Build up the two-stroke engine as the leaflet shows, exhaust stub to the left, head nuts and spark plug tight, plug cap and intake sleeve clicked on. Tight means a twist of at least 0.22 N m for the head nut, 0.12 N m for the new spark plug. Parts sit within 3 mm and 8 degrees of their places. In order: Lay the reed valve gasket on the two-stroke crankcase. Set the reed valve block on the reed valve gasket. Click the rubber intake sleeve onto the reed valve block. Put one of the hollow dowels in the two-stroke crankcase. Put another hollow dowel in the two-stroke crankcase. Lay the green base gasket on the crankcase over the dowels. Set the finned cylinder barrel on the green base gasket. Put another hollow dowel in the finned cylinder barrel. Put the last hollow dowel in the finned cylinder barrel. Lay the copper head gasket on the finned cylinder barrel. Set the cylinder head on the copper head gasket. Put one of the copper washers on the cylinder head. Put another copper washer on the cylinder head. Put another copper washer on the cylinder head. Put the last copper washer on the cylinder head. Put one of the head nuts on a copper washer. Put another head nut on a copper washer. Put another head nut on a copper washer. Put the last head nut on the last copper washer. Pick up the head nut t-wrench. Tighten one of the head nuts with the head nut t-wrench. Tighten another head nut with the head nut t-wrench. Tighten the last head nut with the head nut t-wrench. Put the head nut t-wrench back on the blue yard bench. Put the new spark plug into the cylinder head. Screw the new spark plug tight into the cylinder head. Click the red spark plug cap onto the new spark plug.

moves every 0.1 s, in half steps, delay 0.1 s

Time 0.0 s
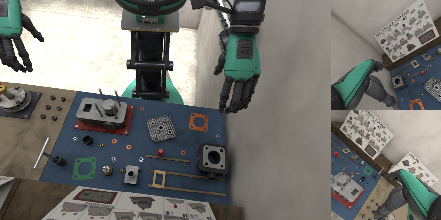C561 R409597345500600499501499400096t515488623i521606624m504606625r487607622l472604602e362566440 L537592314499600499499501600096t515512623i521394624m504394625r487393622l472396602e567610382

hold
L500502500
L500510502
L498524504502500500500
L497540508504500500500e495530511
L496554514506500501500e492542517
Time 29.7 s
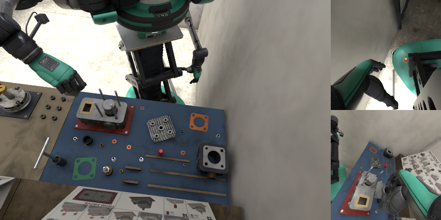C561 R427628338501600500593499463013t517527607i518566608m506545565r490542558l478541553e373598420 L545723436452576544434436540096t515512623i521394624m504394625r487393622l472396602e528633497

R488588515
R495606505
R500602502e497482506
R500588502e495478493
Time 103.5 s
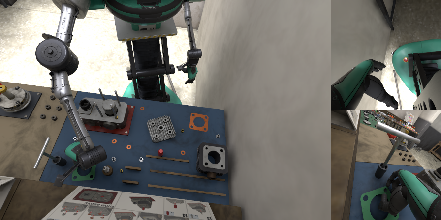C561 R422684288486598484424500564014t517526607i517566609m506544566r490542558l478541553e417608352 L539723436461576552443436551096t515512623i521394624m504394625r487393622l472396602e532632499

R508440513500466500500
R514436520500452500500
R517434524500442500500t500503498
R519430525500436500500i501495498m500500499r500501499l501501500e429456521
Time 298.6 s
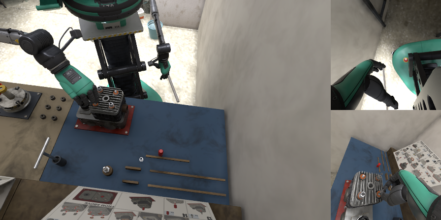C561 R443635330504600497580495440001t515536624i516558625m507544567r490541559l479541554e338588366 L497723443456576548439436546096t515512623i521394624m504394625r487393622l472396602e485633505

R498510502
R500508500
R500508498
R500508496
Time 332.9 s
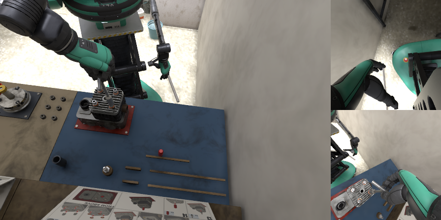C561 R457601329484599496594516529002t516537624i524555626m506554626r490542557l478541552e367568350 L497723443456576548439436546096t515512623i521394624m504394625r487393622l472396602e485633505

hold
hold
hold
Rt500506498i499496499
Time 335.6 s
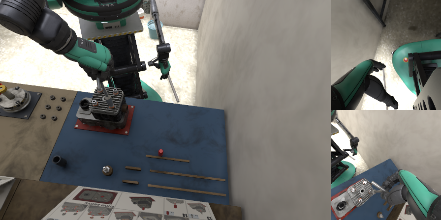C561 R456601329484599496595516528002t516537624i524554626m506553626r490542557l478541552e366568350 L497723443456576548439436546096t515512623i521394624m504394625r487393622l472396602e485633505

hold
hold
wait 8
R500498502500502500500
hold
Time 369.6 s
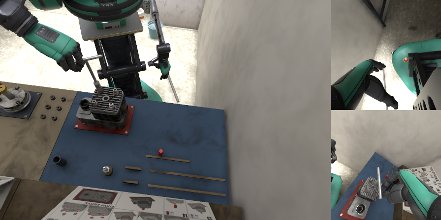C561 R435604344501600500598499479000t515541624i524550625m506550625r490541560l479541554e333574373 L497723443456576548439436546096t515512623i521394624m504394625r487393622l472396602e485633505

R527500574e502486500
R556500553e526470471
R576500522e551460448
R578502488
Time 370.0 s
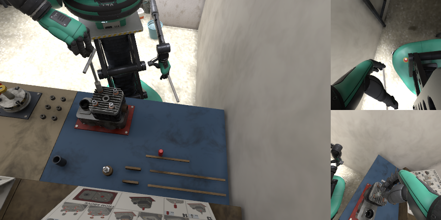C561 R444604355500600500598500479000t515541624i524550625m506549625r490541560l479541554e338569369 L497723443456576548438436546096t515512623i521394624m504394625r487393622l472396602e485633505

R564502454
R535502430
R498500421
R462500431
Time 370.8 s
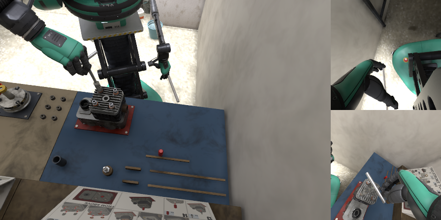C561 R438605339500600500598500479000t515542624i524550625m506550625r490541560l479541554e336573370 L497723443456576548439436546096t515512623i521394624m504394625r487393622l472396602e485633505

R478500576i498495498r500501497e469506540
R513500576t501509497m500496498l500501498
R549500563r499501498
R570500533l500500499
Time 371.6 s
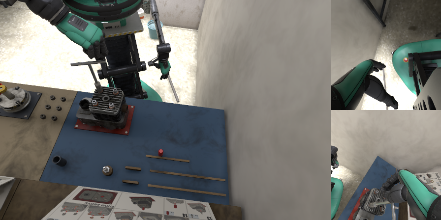C561 R453605348499600501598501480000t515543624i523550625m506549624r489543556l478542551e346567362 L498723443456576548439436546096t515512623i521394624m504394625r487393622l472396602e485633505

R473500426r500500501l501500501
R442498446r500499502l501499502
R422500478t500504499m500498499r500498503l501498503
R424500515t501508497i498495498m500496497r500499502
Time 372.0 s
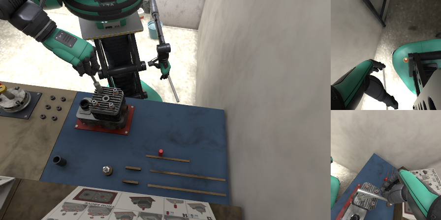C561 R443605337500600501598500480000t515542624i524550625m506550625r490542558l478541553e340571366 L497723443456576548439436546096t515512623i521394624m504394625r487393622l472396602e485633505

R437500549t501510496m500495497r500500499l500500499
R467500570r500501498
R502500579t501509497m499496498
R520500565r500501498l500501499
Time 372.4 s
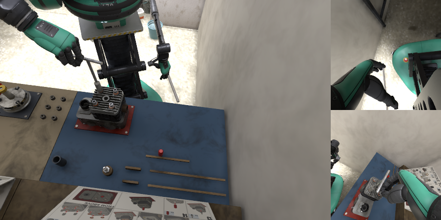C561 R435605350500600500598499479000t515543623i523550625m507549624r490542557l478541552e332575375 L497723443456576548439436546096t515512623i521394624m504394625r487393622l472396602e485633505

R518500536i499495498
hold
hold
hold
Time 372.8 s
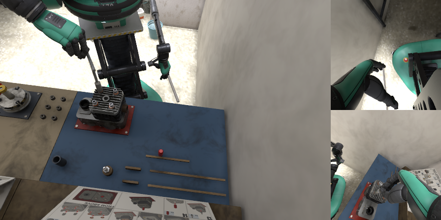C561 R437605354500600500598500479000t515542624i523548625m506549624r490543556l478542551e333574374 L497723442456576548439436546096t515512623i521394624m504394625r487393622l472396602e485633505

R533500510
R561500516t500502499i500501500m500499500l500500499e544464457
R565502510m500502501r500500501l501500501e546466455
R553504499i501501500r500499503l501499502
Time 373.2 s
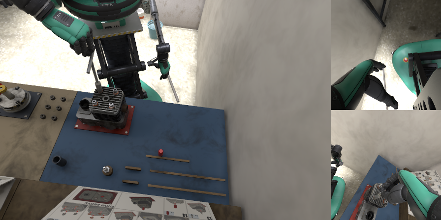C561 R444604356500600500598500479000t515539624i523548624m505541621r490543556l478542551e338569368 L497723443456576548438436546096t515512623i521394624m504394625r487393622l472396602e485633505

R537506497t500505499l501499503
Rm500508504r500499503
Rt500505498i501504502
Rl500500501
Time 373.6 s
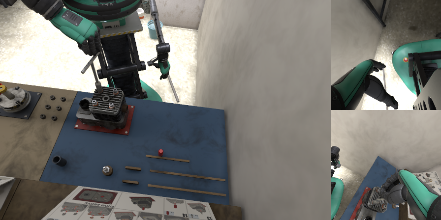C561 R447604356500600500598500479000t515538625i523546623m505540620r490541560l478541554e341568366 L497723443456576548438436546096t515512623i521394624m504394625r487393622l472396602e485633505

R510508497m500510505
R498508500i502505502
R485504504t500505499
R481492504t499500499i502508502m500513505r500500502l501500501
R482478500t499491500i502513501m499519504l501498503
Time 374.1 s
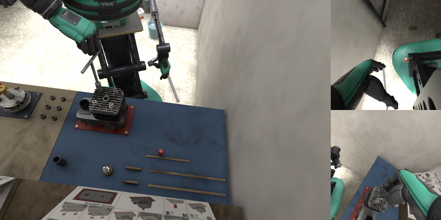C561 R445604356500600500598500479000t516540624i524550625m505545622r490541560l478541554e338569368 L497723443456576548439436546096t515512623i521394624m504394625r487393622l472396602e486633505

R490472487500506500500t499485500i500516500m500518502r500501503l500499504
R497476475502512502500m500514501r500500502l500499504
R507486463503516508500i499507500m501507500r500500502l500500502
R509494457504518515500t500498501
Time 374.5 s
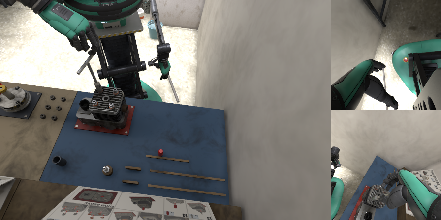C561 R443599353499600501597501474024t515527624i525566625m505566626r490542564l478539559e340568368 L497723443456576548438436546096t515512623i521394624m504394625r487393622l472396602e485633505

R509498463504516517500t500500501m501500500r500499501
R507500475504512515500r500499501e529476481
R503500488t500501500
R500498496500502502500t500501500r500499501
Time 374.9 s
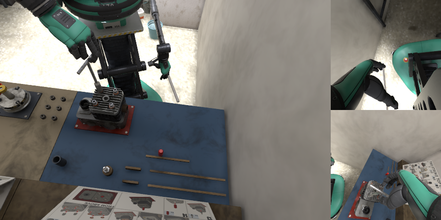C561 R445599346489599505593512464026t515526624i524567626m506567626r490541565l478539559e345563364 L497723443456576548439436546096t515512623i521394624m504394625r487393622l472396602e485633505

Rt500501500i499499500m500499500
Rr500500501
hold
hold
hold
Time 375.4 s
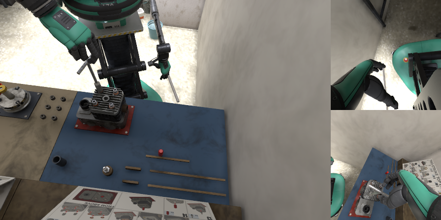C561 R445598346489599505592512464024t515527624i523566625m506566626r490540566l478539559e345563363 L497723443456576548439436546096t515512623i521394624m504394625r487393622l472396602e485633505

R498510502500498500500
R498520502500494502500
R500526500
R500526500
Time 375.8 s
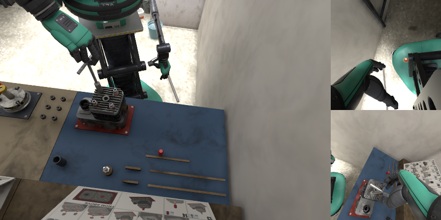C561 R445602346488599504593513467024t515527624i523566625m506566626r490540566l478539559e345565363 L497723443456576548439436546096t515512623i521394624m504394625r487393622l472396602e485633505

R500522500
R500516500
R500510500
hold
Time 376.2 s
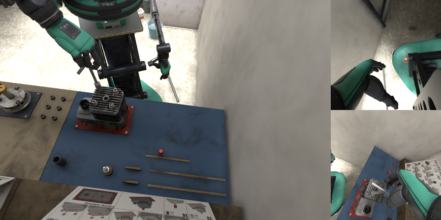C561 R445606346488599504593513467024t515527624i523566625m506566626r490540566l478539559e345566363 L497723443456576548439436546096t515512623i521394624m504394625r487393622l472396602e485633505

hold
Rt500503500i500497500m500497500
Rt500505500i500495500m500494500
Rt500505500i500495500
Rt500505500i500494500m500494500
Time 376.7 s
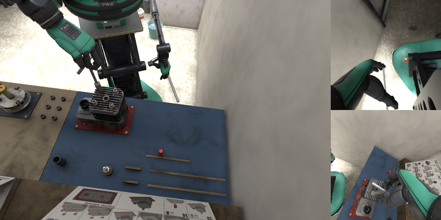C561 R445606346488599504593513466017t515530624i523563626m506562626r490540566l478539559e345566363 L497723443456576548439436546096t515512623i521394624m504394625r487393622l472396602e485633505

Rt500504500i500494500m500494500
Rt500504500i500494500m500494500
Rt500505500i500494500m500494500
Rt500505500i500494500m500495500
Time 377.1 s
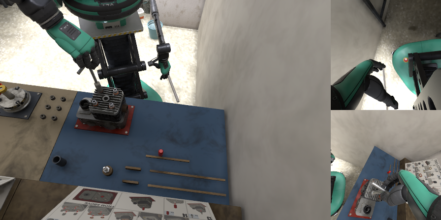C561 R445606346488599504593513466005t515535625i523556626m506555626r490540566l478539559e345566363 L497723443456576548439436546096t515512623i521394624m504394625r487393622l472396602e485633505

Rt500502499i500498499m500498499
Rt500507497i499497498m500497497r500500498l501500499
Ri499498498r500500497l501500497
Rt500508498i499497499m500496498r500500497
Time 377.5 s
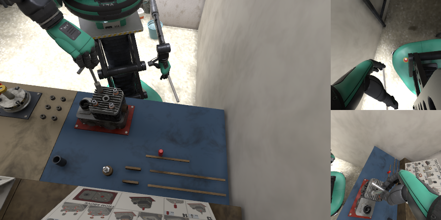C561 R445606346488599504593513466002t515536624i524553625m506554625r490540565l479539559e345566363 L497723443456576548439436546096t515512623i521394624m504394625r487393622l472396602e485633505

Rt500506499r500500497l500500497
Rr500500497
Rl500501498
R500496500i500497499r500501498
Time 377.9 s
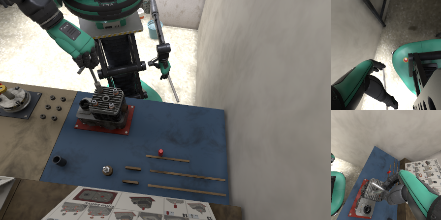C561 R445606346488599504593513466002t515537625i523553626m506554626r490540561l479539555e345566363 L497723443456576548439436546096t515512623i521394624m504394625r487393622l472396602e485633505

R500484500
R500470500
R500458500500504500500
R500452498500506500500
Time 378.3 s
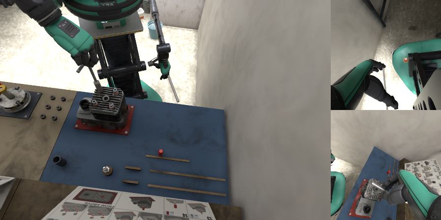C561 R444602346488599504593513466002t515537625i524553626m506554626r490541560l479540554e345565363 L497723443456576548439436546096t515512623i521394624m504394625r487393622l472396602e485633505

R501464492500510500500t501507498i499496499e504482502
R498482486500516500500t501508498m500495498r499501499l500501499e501486504
R497494477500522500500r499501498
R496498471500526500500t501508497l500501499
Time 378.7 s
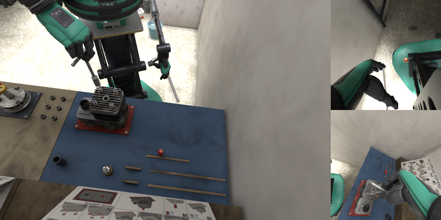C561 R444596344488599506589513457002t516537625i524553626m507554626r490541559l478541554e346562364 L497723443456576548439436546096t515512623i521394624m504394625r487393622l472396602e485633505

R496502465498530500500l500500499
R495504463498534500500r500501499
R496502465500534500500
R496502469500530500500
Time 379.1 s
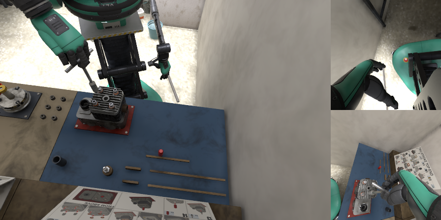C561 R443597336490599508577513438002t516537624i524553626m507554626r490542558l478541553e347561363 L497723443456576548439436546096t515512623i521394624m504394625r487393622l472396602e485633505

R497502475498522500500
R498502482498516500500
R499506490500510500500
R499512494500506500500
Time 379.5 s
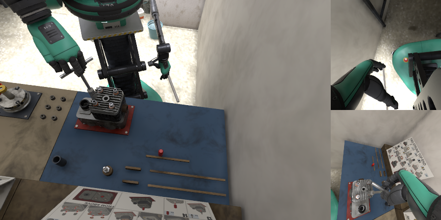C561 R443597331492599509567512427002t516537624i524553626m507554626r490543558l478541552e348561362 L497723443456576548439436546096t515512623i521394624m504394625r487393622l472396602e485633505

R500510498
hold
hold
hold
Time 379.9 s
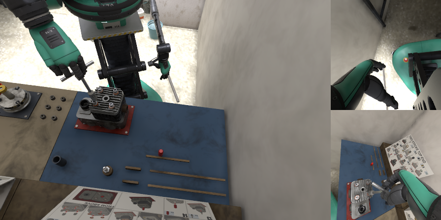C561 R443599331492599509566512426002t516537624i524553626m507554626r490543558l478541552e348562362 L497723443456576548439436546096t515512623i521394624m504394625r487393622l472396602e485633505

hold
hold
hold
hold
hold
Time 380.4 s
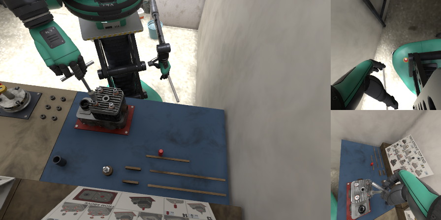C561 R443599331492599509566512426002t516537624i524553626m507554626r490543558l478541552e348562362 L497723443456576548439436546096t515512623i521394624m504394625r487393622l472396602e485633505

hold
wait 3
R498498500500502500500
R498500500
R496502498
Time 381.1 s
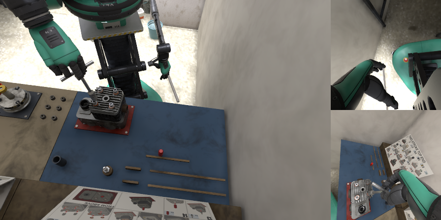C561 R443599331492599509565512425002t516537624i524553626m507554626r490543558l478541552e348562362 L497723443456576548439436546096t515512623i521394624m504394625r487393622l472396602e485633505

R496504498
R496504498500502500500e498496504
R496504498
R496502498
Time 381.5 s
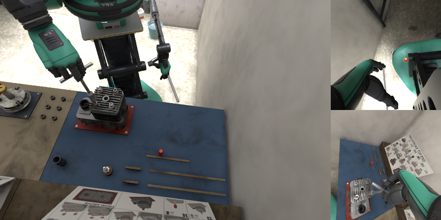C561 R442601330492599509564512425002t516537624i524553626m507554626r490543558l478541552e347562363 L497723443456576548439436546096t515512623i521394624m504394625r487393622l472396602e485633505

hold
hold
hold
hold
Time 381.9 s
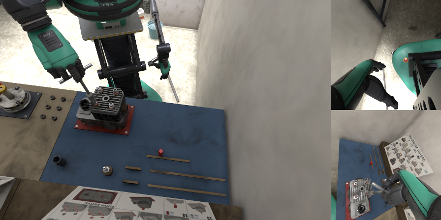C561 R441601330492599509565512425002t516537624i524553626m507554626r490543558l478541552e347562363 L497723443456576548439436546096t515512623i521394624m504394625r487393622l472396602e485633505

R500498500
hold
R500500500
hold
R502500500
R502500500500502500500
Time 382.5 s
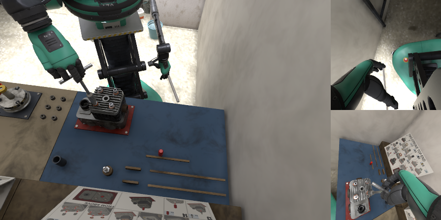C561 R441601330492599509565512425002t516537624i524553626m507554626r490543558l478541552e347562363 L497723443456576548439436546096t515512623i521394624m504394625r487393622l472396602e485633505

hold
R500502500
R500502500
R500502500
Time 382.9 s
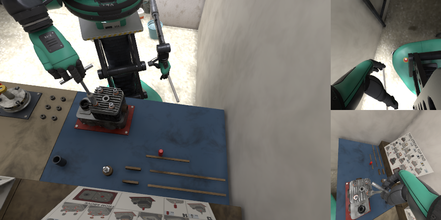C561 R442602330492599509564512424002t516537624i524553626m507554626r490543558l478541552e347562363 L497723443456576548439436546096t515512623i521394624m504394625r487393622l472396602e485633505

R500502500
R500502500
R500502500
R500502500
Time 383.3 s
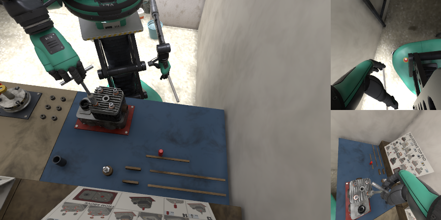C561 R442602330492599510564512424002t516537624i524553626m507554626r490543558l478541552e347562363 L497723443456576548439436546096t515512623i521394624m504394625r487393622l472396602e485633505

R500504502
R500504502
R500506500
R500506500
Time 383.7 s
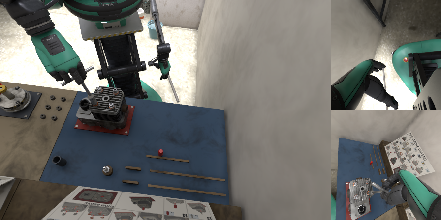C561 R442604330492599509564512424002t516537624i524553626m507554626r490543558l478541552e347563363 L497723443456576548439436546096t515512623i521394624m504394625r487393622l472396602e485633505

R500506500
R500506500
Rt502508498m499494497
R500498500
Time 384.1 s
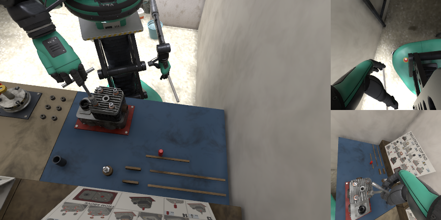C561 R442605330492599509564512424001t516537624i524553626m507553626r490543558l478541552e347563362 L497723443456576548439436546096t515512623i521394624m504394625r487393622l472396602e485633505

hold
R500498500
hold
hold
hold
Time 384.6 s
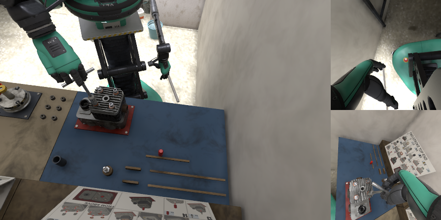C561 R442605330492599509564512424002t516536625i524553626m507553626r490543558l478541552e347563362 L497723443456576548439436546096t515512623i521394624m504394625r487393622l472396602e485633505

R500500500t501506499i499497499m500497499
Rt500502500i500499500m500499500
Rt500499500i500501500m500501500
Ri500501500
Rt500498499i500502499m500502499
Rt500498500i500503500m500503500
Rt500495500i500507500m500508500r500499501l500500501
Rt500492500i500511500m500510500r500500502
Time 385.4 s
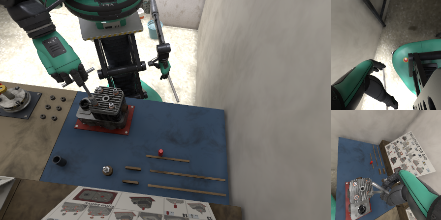C561 R442605330492599509564512424008t516534625i524556626m507556626r490543558l478541552e347563362 L497723443456576548439436546096t515512623i521394624m504394625r487393622l472396602e485633505

Rt499495500i500508500r500497504l501497503
Rr500497504l501498504
Rr500498504l500499502
Rl500500502
